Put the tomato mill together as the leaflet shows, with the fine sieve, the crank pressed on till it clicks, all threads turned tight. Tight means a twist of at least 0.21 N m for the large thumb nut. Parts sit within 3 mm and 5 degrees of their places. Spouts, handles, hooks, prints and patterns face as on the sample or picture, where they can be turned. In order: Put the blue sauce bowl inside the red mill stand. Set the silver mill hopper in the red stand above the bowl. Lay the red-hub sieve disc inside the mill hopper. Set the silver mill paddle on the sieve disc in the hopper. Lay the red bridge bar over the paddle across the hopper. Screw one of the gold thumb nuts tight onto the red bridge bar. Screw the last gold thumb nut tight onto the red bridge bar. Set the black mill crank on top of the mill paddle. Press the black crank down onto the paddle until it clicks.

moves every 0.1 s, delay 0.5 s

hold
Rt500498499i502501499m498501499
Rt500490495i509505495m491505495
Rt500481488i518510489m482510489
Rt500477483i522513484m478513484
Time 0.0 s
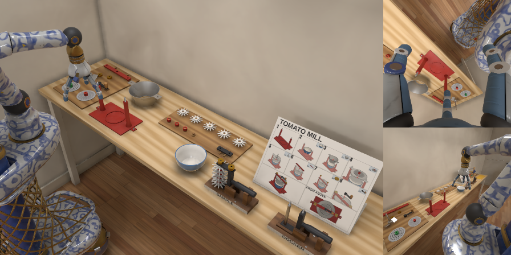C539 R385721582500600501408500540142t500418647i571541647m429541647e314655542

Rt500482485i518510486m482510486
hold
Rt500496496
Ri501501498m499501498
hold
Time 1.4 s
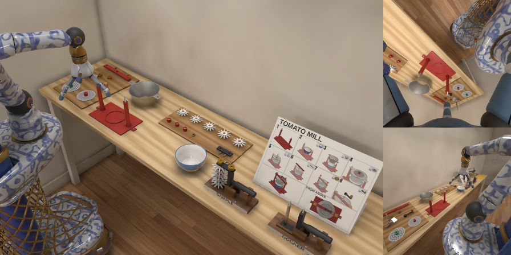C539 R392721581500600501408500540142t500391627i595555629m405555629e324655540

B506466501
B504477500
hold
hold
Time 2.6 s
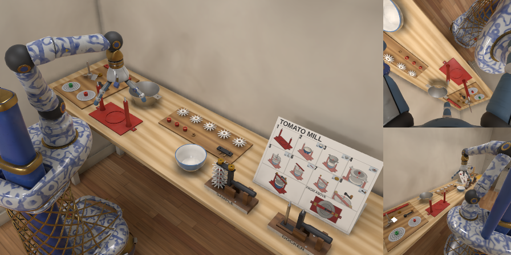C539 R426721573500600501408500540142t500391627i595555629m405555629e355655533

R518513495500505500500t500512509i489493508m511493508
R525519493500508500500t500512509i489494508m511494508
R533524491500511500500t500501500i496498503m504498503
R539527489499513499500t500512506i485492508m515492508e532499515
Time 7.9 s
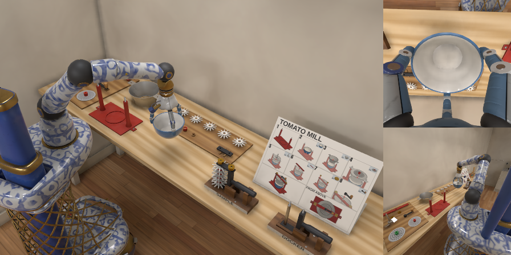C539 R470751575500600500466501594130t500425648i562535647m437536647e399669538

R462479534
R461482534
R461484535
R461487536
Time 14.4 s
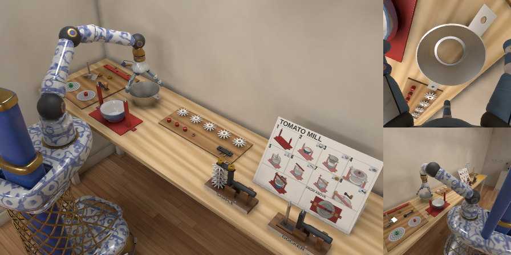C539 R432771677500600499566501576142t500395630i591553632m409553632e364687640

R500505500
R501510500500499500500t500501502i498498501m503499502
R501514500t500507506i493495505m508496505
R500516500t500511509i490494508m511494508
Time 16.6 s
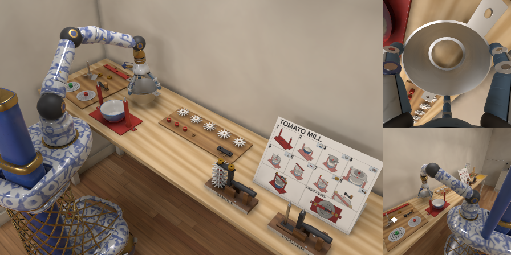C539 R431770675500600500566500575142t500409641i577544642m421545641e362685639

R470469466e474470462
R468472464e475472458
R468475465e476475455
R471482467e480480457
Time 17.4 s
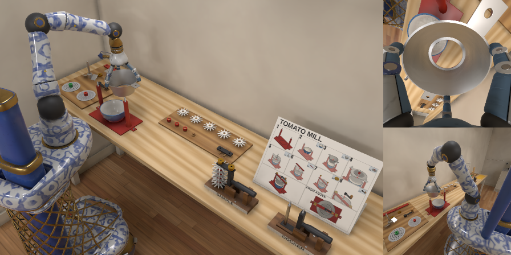C539 R408744648501600501566499575142t500409641i577544642m421545641e339658609

R498499497e498500499
Re499500500
hold
hold
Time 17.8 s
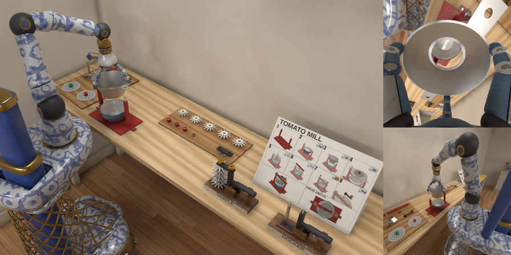C539 R400741639500600500566499575142t500409641i577544642m421545641e334654599

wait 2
R500504501
R499509501t499523507i471483509
R499513500t499523507
R500515500t499523507
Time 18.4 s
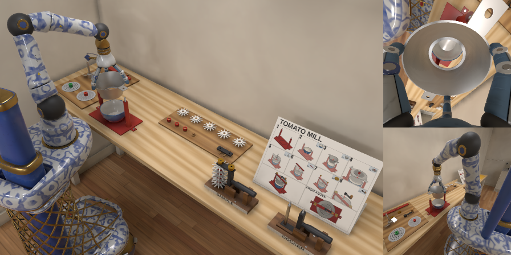C539 R399741637500600500566500575142t500409641i577544642m421545641e332654597

R500516500t499523507m531482509
R500515500t499523507
R500512500t499523508
R500510500t498523508
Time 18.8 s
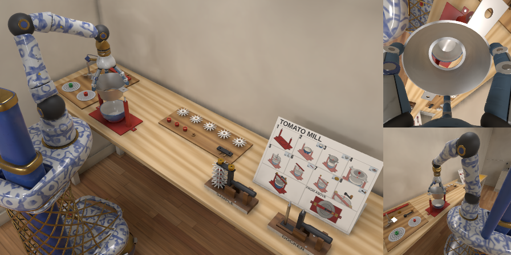C539 R398745638500600499566500575142t500410641i577544642m421545641e333654598

R500508499t498523508
R500506499t498524507i471484509m530482509
R500503500t498524507
Rt498524507
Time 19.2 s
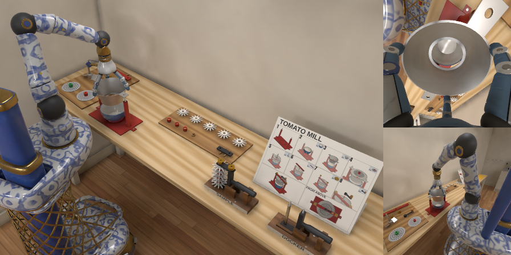C539 R398751638500600499566500575142t500410641i577544642m421545641e334655600

Rt498523508
Rt498523508
Rt498523508
Rt498524508i472484509
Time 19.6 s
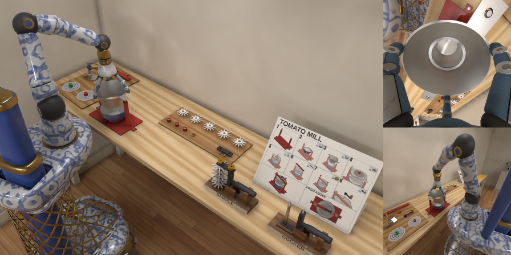C539 R398754638500600500566500575142t500409641i577544642m421545641e335655602

Rt498524508
Rt498524507
R500500500t498524507
R500504500t498524507
R500509500t498517506i479488508m523486508
R500512500t499506503i493496504m507495504
R500511500t500499500i501500500m499500500
R500506500t500499499i501500499m499501499
Rt500499499i501501499m499501499
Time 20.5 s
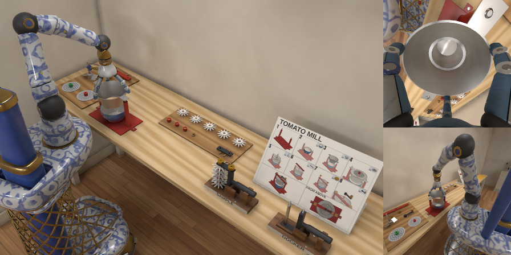C539 R398755638500600500566500575142t500410641i577544642m421545641e336655602

Rt500498498i501501498m499501498
Rt500494495i505503496m496502496
Rt500490492i509505492m490506492
Rt500492494i508505494m492505494
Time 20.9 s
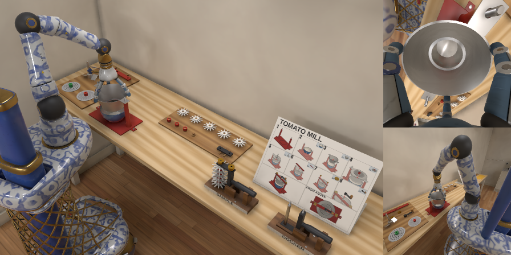C539 R398759638500600500566500575142t500407640i579546641m419546640e337656604

Ri505503496m496503497
R500499500t500499500
R500495500
R500490500t500502502i498499501m502499501e496499496
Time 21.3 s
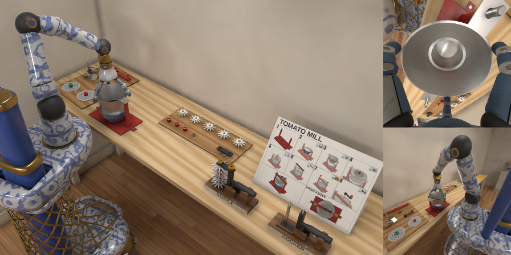C539 R398760638500600500566500575142t500402636i583548637m415549636e337656604

R498482502t500508506i493496506m506496505e493498492
R495475505t500513510i489494509m511494509e491497489
R492473508t500513509i490494508m510494508e490497489
R490474510t500512508i489494508m511494508e489499491
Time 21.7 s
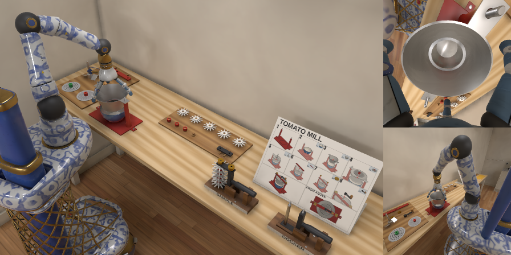C539 R398759638500600500566500575142t500397633i588551634m411551633e337656604

R492479509t500511505i489494506m511493507e491500494
R494485506t500509503i490494504m510494505e494500497
R497492503t500508501i490494502m510494503e497500498
Ri490494500m509495500e499500499
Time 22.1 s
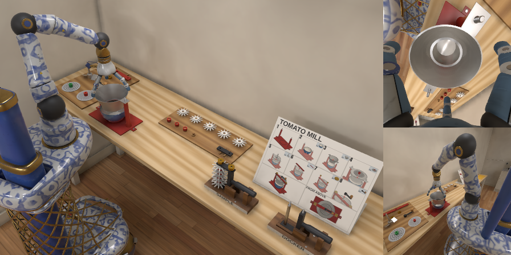C539 R396749640500600500566500575142t500409642i579546641m420547640e333655600

Rt500503500i490494500m510494500
R500500500t500504500i490494500m510495500
Rt500509500i490494500m510494500
Rt500510500i490494500m510494500
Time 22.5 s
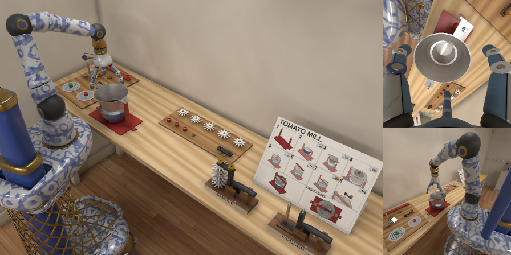C539 R394742642500600499566500575141t500421647i567539647m431540647e330655598

Rt500510500i490494500m510494500 B502504500
Rt500509500i490494500m510494500 B506515500
Rt500508500i490494500m510494500 B511529500
Rt500508500i490494500m510494500 B517541500
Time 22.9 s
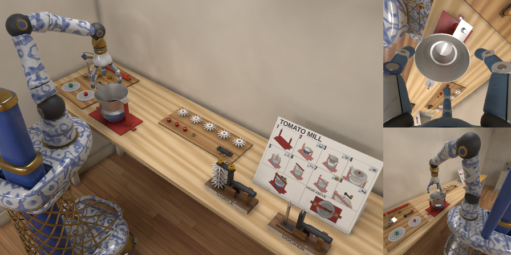C539 R393742643500600499566500575119t500427647i555532647m443533647e330655598

Rt500509500i490494500m510494500 B520550500
Rt500510500i490494500m510494500 B522554500
Rt500510500i489494500m511494500 B521552500
Rt500510500i489494500m511494500 B519547500
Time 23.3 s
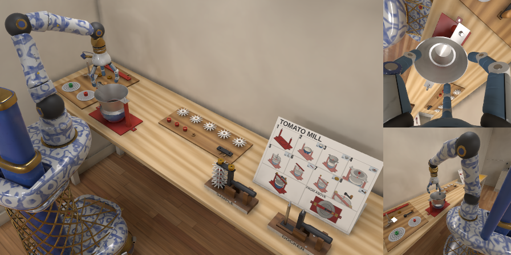C539 R391742645500600500566500575096t500438647i545526647m454527647e328655600

Rt500512500i495497500m509495500 B515537500
Rt500512500i496497500m505497500 B510525500
Rt500512500i498499500m503498500
Rt500506500
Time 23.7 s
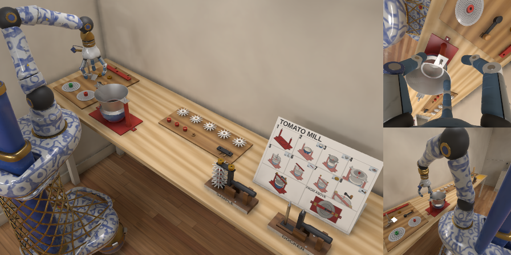C539 R372742664500600499566500575067t500450647i532518647m466519647e309655620

Rt500505498i491495497m509495497
Rt500502500i499500500m501500500
Rt500504499i496498499m504498499
Rt500511497i489494495m511494495
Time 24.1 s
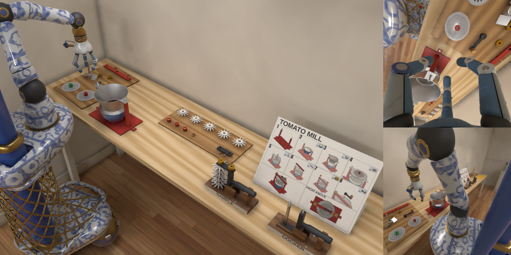C539 R363743673500600499566500575047t500464647i526514647m475515647e300655628

Rt500503501i503501501m497501501
Rt500500501
hold
hold
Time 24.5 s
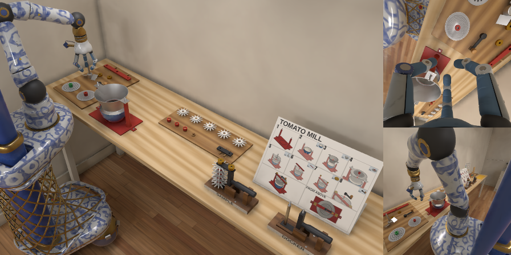C539 R364742673500600499566500575038t500469646i522513646m479513646e301655628

R498506502
R496513504
R493521507
R490529509
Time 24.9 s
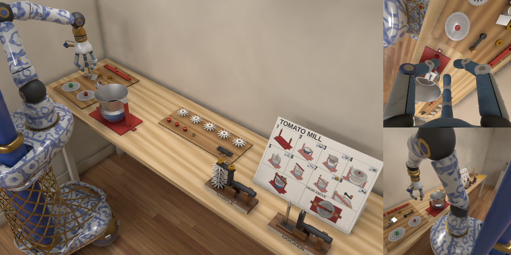C539 R364742673500600499566500575035t500473646i522512646m478512646e301655628

R488538512
R486544514e495514525
R485546514e494517528
R485545514e495518527
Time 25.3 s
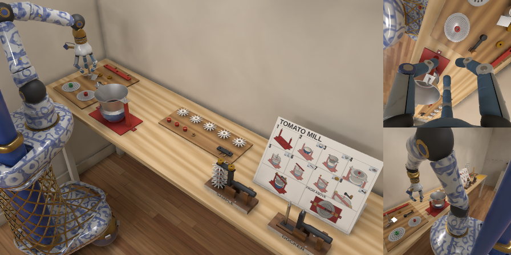C539 R363746674500600499566500575039t500472646i524513647m476513647e301655629

R487540512
R489534510
R491525508
R494516505
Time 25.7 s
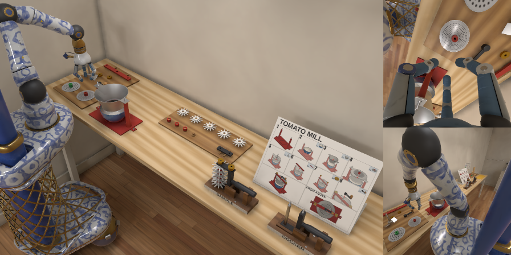C539 R356766680500600499566501575039t500472646i524514647m476513647e299662641

R498507502
hold
R500500500
hold
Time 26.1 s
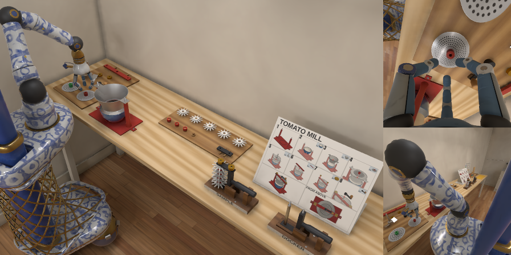C539 R351781685500600499566501575039t500472646i524514647m476513647e298668650

hold
hold
R499504501
R498508503t500502500i497499500m503499500
R498513503t500508500i492496500m508496500
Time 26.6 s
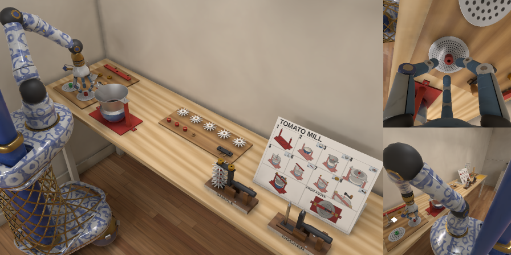C539 R350783686500600500566500575039t500472646i524514647m476513647e298669651

R498515502t500512500i489494500m511494500
R499514500t500512500i490494500m510494500
R500511500t500504498i494496497m506496497e498508508
R500506500t500508496i488493493m512493493e497505505
Rt500513492i481489487m519489487e499502502
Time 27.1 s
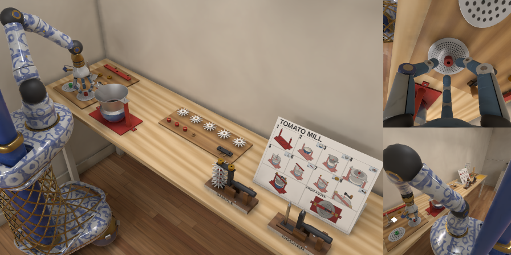C539 R350785686500600500566500575038t500473646i523513647m477513647e298671653

Rt500515492i481489488m520489488
Rm519490489
Rm518489489
R500498500m517489489
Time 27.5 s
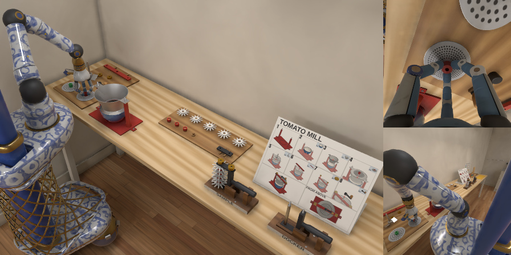C539 R349791687500600500566500575018t500483646i515508647m485508647e298674656

R500496500t500509496i488493494m511492494
R500491500
R500484500
R501472499i488492493
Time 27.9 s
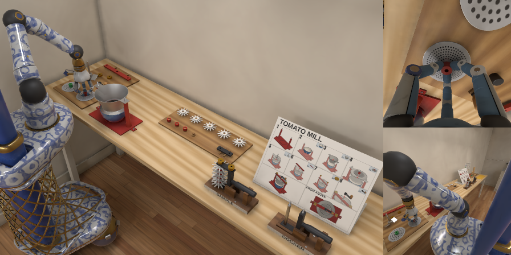C539 R349791687500600500566500575015t500484645i513508645m487508645e298674656

R502462498
R505453495t500512495i486491492m514491492
R508448493t500513493i484490490m515490490e498480470
R512447489t500515492i482489489m517488489
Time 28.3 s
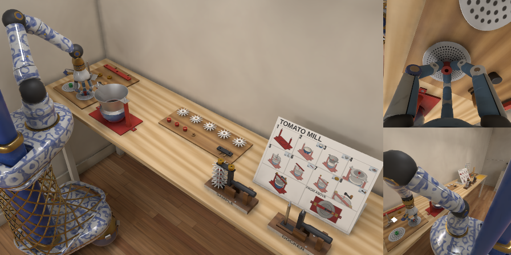C539 R349789687500600500566500575016t500483645i514508646m487508646e298672654

R516449485
R521453480
R524457475i483489489e509487475
R528463471e510489480
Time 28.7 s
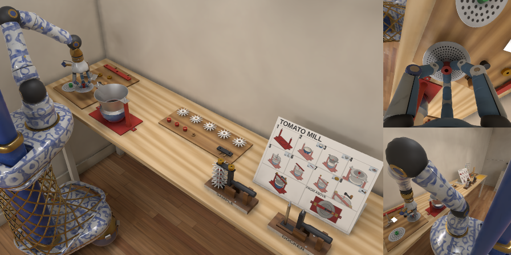C539 R351771685500600500566500575015t500483646i514507646m487508646e297663642

R532469468e513491483
R536477464e516492486
R538484462
R539492461499499500500
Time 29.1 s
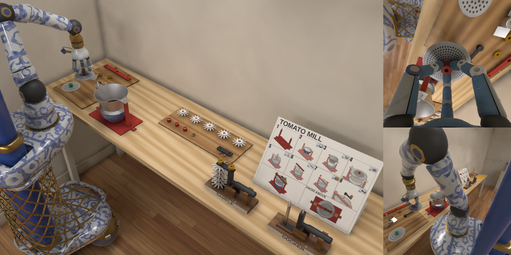C539 R357752679500600500566500575015t500483645i513507645m487507645e300657631

R540500460
R539509461
R536517463
R527522472e526499496
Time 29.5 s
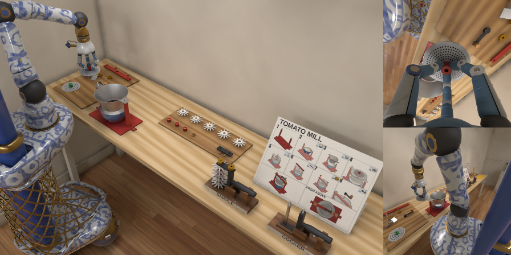C539 R373738663500600500566500575015t500483645i513507645m487507645e308651622

R519524481e512505520
R514527486e510507530
R511531489e512508529
R507536493t500515492i484488489m516487489
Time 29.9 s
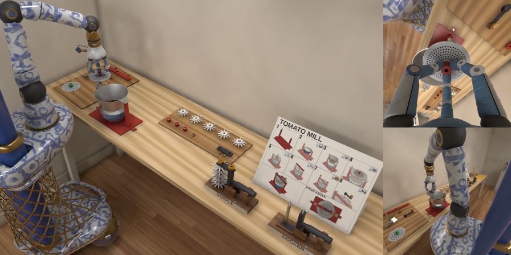C539 R389740647499600500566501575015t500483645i513507645m487507645e323648614

R502532497
R500523499
R500512499500500500500
hold
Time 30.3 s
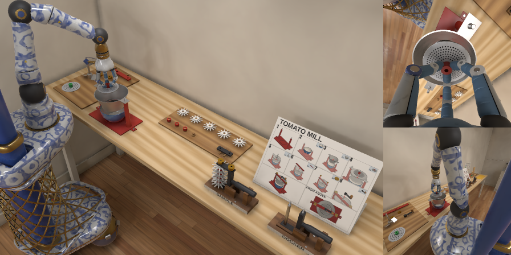C539 R397749640500600500566500575015t500483645i513507645m487507645e327650621

R500500500
hold
hold
hold
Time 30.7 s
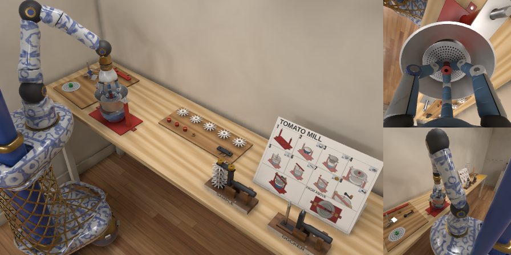C539 R399762638500600500566500575015t500483645i513507645m487507645e332654630

hold
R501504501
R503509502
R503514501
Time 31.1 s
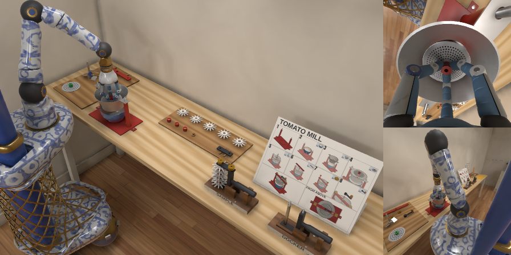C539 R399763638500600499566500575015t500483645i513507645m487507645e333654631

R502516500t500512494i488491493m512490493
R500514500t500504498i496497498m504497498
R500509500t500499500i501500500m499500500
R500504500t500499500i501501500m499501500
R500501499t500499500i501501500m499501500
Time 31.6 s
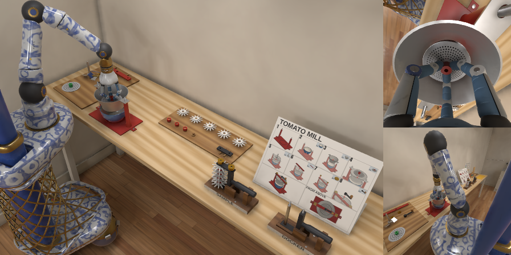C539 R400766638500600499566501575015t500483645i513507645m487507645e335656634

Rt500498500i502501500m498501500
Rt500495500i505503500m495503500
Rt500494500i506504500m494504500
Rt500496501
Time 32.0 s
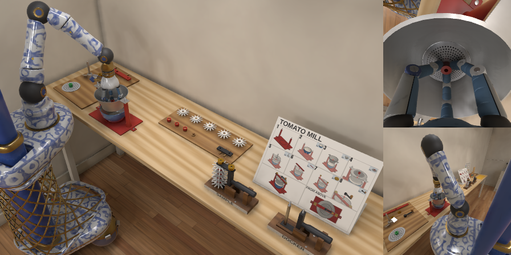C539 R400771638500600499566501575018t500482646i514507646m486507646e337657637

Ri503502501
R500495501
R500487501
R500477500e487493490
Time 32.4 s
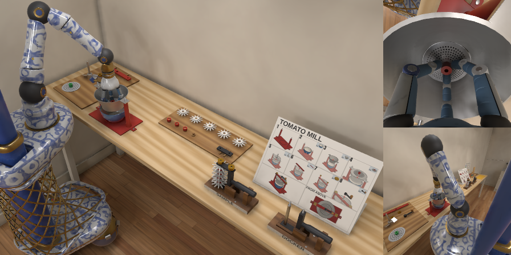C539 R400772638500600500566500575027t500477646i518510646m481510646e337657637

R500468501t500502500i498499500m500500501
R499461503500499500500t500504498i496498498m503499499
R498457506t500501500i499500500m500500501
R492460516500498500500m501499500
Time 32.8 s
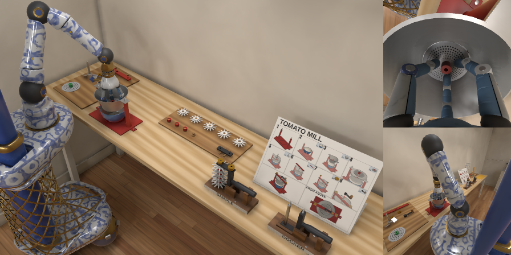C539 R400769638500600500566500575033t500475647i522512647m479512646e336656635

R485465529500496500500t500499501
R479476540499496500500e487497491
R476486545500496500500e487501506
R474494548500495501500
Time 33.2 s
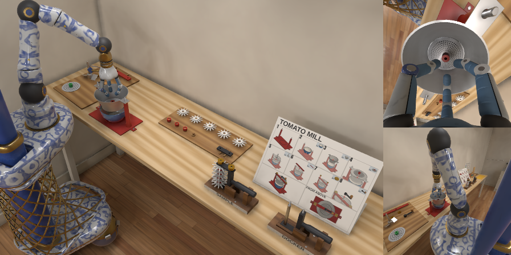C539 R399756639500600500565500576029t500478646i519511646m480512646e331653629

R474498547500495501500
R475502548500496500500
R474505548501496500500
R474507547501496500500
